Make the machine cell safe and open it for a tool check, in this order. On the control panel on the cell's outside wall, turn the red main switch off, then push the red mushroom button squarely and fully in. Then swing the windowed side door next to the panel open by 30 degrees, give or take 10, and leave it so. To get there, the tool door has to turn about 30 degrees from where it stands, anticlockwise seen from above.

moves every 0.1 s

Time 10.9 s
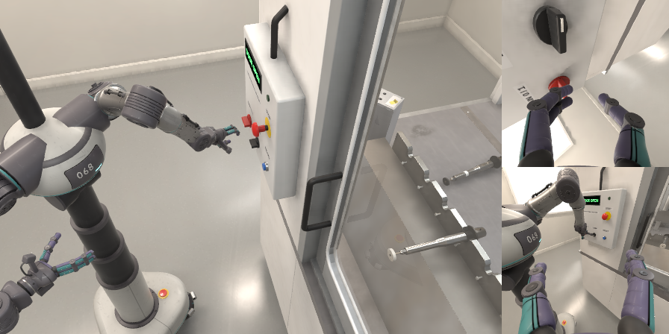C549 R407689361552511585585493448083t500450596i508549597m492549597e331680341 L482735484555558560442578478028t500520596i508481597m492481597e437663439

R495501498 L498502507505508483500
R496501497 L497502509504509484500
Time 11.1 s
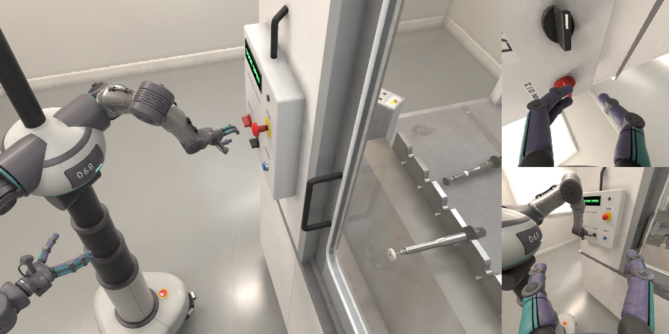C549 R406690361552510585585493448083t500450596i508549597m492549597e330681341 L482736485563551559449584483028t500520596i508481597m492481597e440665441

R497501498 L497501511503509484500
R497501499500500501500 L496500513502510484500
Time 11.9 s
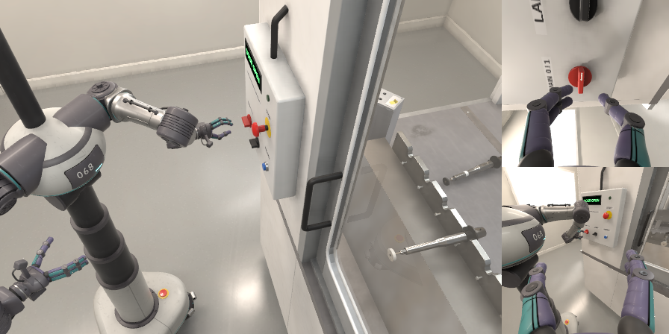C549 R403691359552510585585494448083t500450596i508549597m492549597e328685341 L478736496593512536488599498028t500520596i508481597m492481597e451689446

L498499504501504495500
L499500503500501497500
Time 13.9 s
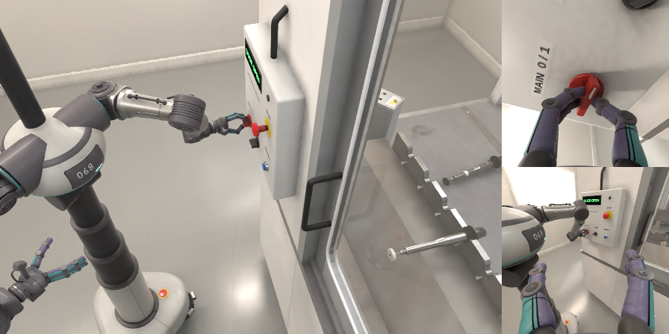C549 R403691359552510585585494448083t500450596i508549597m492549597e328685341 L491736502594506533508591460003t500508594i508496595m492491597e456687458

L499501500450496483500t500474480i500522485
L499501500449497483500e504486532
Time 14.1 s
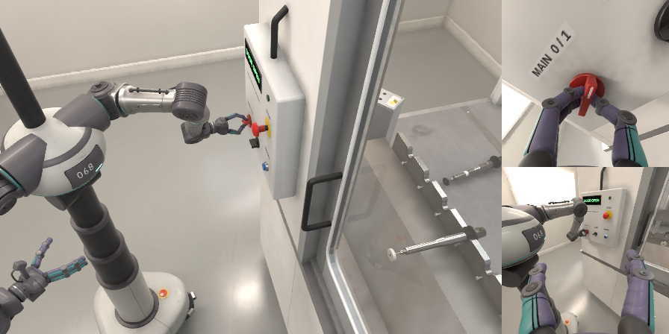C549 R403691359552510585585494448083t500450596i508549597m492549597e328685341 L491736502594506533517575436003t500508594i508495596m492493597e457683465

L499500500449497482500i500523484
L499500500449496482500
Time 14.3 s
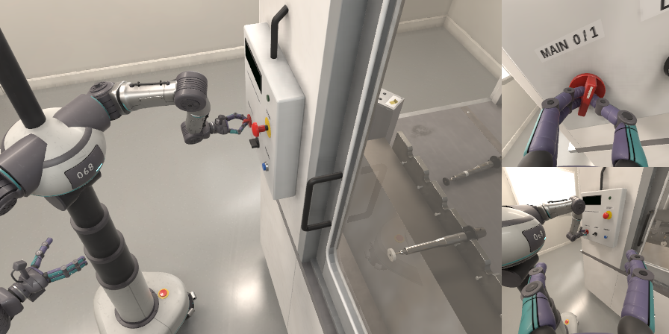C549 R403691359552510585585494448083t500450596i508549597m492549597e328685341 L491736502594506533529533410003t500508594i508495596m492493597e457680472

L499500500450496483500
L499500499455497485500
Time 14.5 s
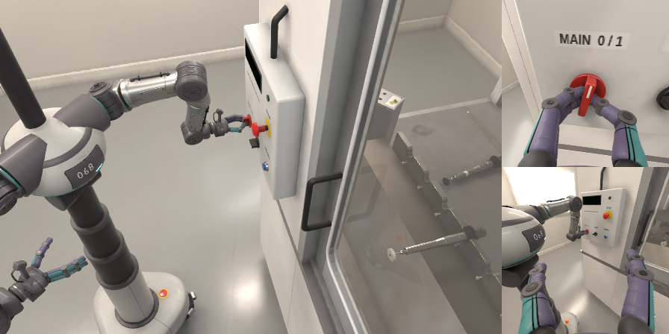C549 R403691359552510585585494448083t500450596i508549597m492549597e328685341 L491736502594507533533495406003t500508594i508495596m492494597e457678480

L499500500472498490500
hold
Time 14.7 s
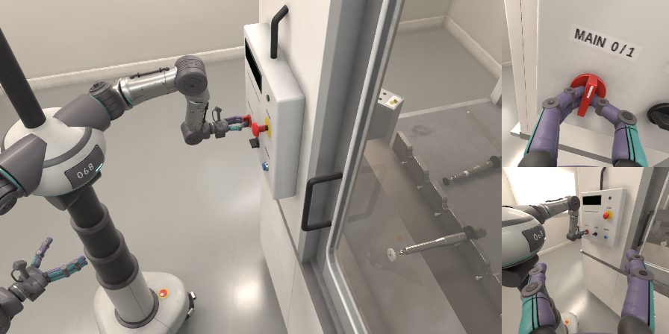C549 R403691359552510585585494448083t500450596i508549597m492549597e328685341 L491736502594506533533479408003t500508594i508496596m492493597e456678486

hold
hold
hold
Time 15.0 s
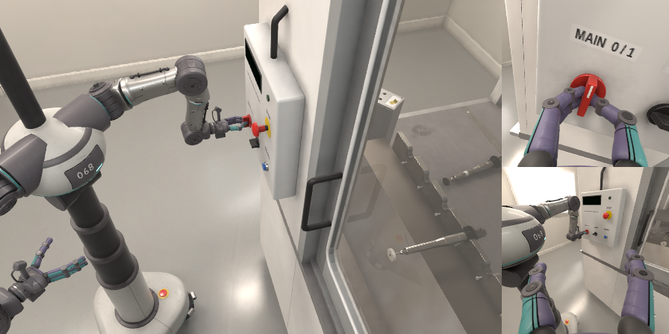C549 R403691359552510585585494448083t500450596i508549597m492549597e328685341 L491736502594506533534478408003t500508594i508496596m492493597e456678486

hold
L498499500t500486492i500513493m500516491
L497500500t500501500i500501500m500501500
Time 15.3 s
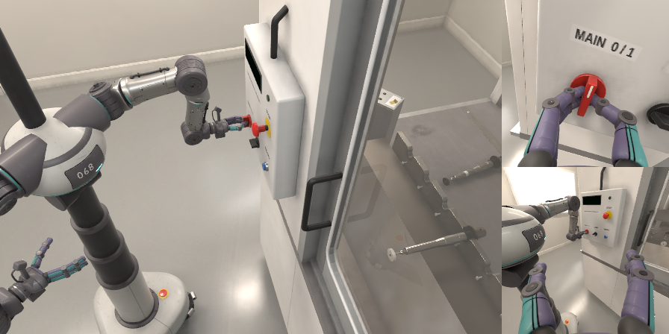C549 R403691359552510585585494448083t500450596i508549597m492549597e328685341 L491736502594506533534478408004t500509594i508495596m492492597e456678486

L494500500i500499500m500499500
L490499498
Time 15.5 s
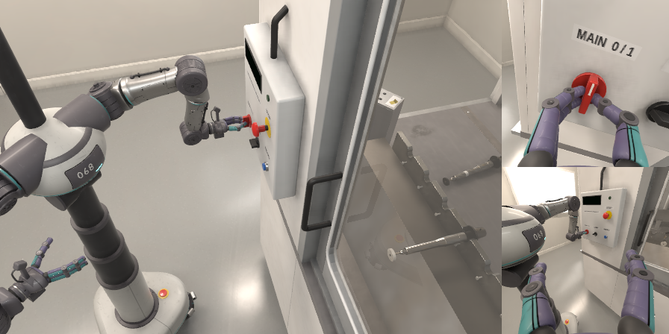C549 R403691359552510585585494448083t500450596i508549597m492549597e328685341 L490736502594506533534478408007t500511595i508495597m492491598e456678486

L484498494t500499499i500499499m500499499
L480496488t500502501i500501500m500503499e501501494
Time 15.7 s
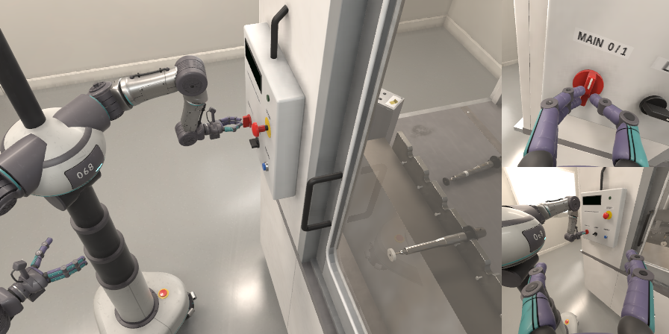C549 R403691359552510585585494448083t500450596i508549597m492549597e328685341 L485735500594506533534478408006t500510594i508494596m492491597e456678486

L485491474501499502500t500491497i500509496m500512495e500494485
L493485461503498503500t500479488i500518489m500521488
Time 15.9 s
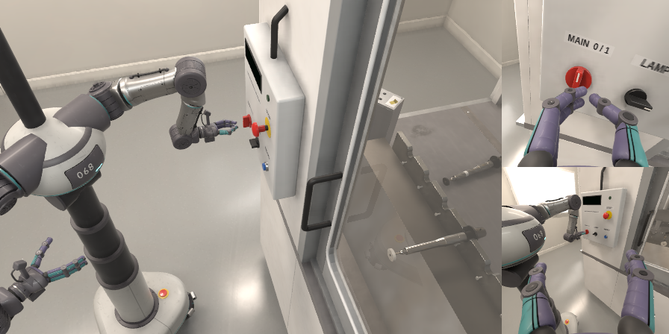C549 R403691359552510585585494448083t500450596i508549597m492549597e328685341 L483733493594508534535480408000t500506593i508499594m492498595e456677483

L501481456504498503500t500502502i500497501m500498501
L506479457504498503500t500505504
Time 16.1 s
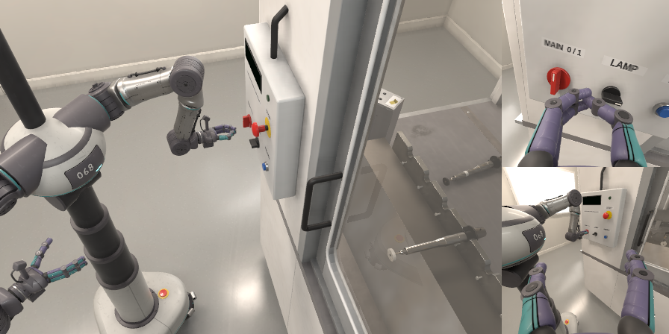C549 R403691359552510585585494448083t500450596i508549597m492549597e328686341 L483729483593509536537484408000t500505593i508499594m492499595e456673478

L508476460505499502500
L508473461505501502500
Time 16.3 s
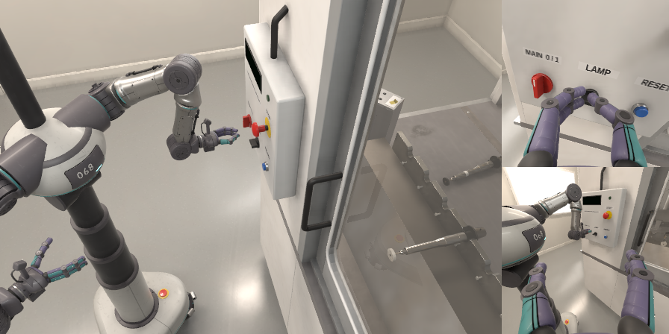C549 R403691359552510585585494448083t500450596i508549597m492549597e328685341 L485723475593509537537488408003t500508595i508494596m492494597e454668474

L506471462504502502500
L504469464504503502500i500499500
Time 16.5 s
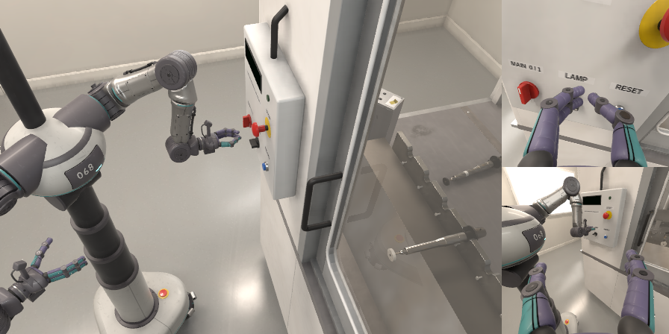C549 R403691359552510585585494448083t500450596i508549597m492549597e328685341 L486717466593509535536491407004t500508596i508494597m492493597e451662470

L501466466504505502500
L498465468504506502500
